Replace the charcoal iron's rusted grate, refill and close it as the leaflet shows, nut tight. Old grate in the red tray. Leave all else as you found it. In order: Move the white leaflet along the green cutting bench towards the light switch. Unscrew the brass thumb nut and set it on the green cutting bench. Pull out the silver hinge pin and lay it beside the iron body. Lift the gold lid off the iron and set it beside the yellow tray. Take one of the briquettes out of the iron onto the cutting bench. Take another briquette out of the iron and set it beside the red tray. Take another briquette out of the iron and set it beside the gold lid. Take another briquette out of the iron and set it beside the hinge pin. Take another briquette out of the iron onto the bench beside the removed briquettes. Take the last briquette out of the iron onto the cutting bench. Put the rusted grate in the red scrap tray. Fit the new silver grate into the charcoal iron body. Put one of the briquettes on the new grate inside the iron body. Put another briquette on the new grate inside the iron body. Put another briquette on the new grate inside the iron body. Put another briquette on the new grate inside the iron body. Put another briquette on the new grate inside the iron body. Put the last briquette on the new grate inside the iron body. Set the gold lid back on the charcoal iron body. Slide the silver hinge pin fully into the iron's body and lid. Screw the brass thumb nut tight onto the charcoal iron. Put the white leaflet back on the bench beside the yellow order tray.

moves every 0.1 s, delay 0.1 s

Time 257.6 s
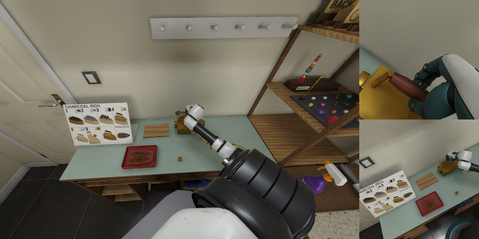C545 R514649407496598520492480598018t515530624i523563625m506563625r490543556l478542551e561615305

R498499503494501500500
R499499504493501499500
R499500504493501499500
R499499503493500499500
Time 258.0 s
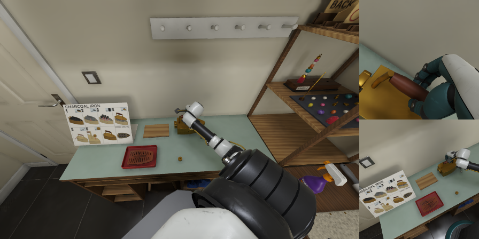C545 R514650409497599511493488599018t515530624i523563625m506563625r490543556l478542551e557615309

R499499503494500500500
R499498502494500500500
R500498502495500500500
R500497501
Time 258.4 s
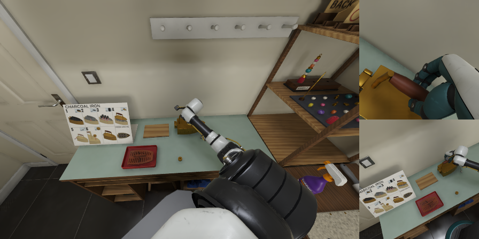C545 R514651410498600503493497600018t515530624i523563625m506563625r490543556l478542551e553614312

R500498500499500500500
hold
hold
R500499499t502522492i499490497m500490495
